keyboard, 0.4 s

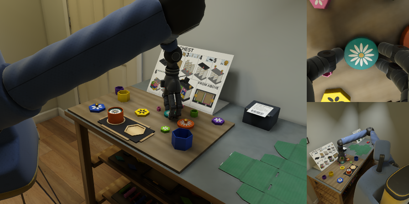R 86 510 996, 0 100 0, 30 0 -96, 55, tips 0 -35 176, 15 43 178, -15 43 178. Base. Camera 545, 1 42 91, 100 -2 0

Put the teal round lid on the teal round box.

> a1 r12 x4
